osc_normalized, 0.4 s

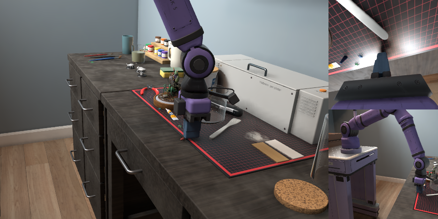R 876 -258 16, 1 -1 -100, -15 -99 0, 0. Camera 482 -889 358, 41 84 -36, 90 -42 5

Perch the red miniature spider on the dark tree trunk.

[-0.019, 0.004, 0.012, 0.000, 0.000, 0.000, 0.96]
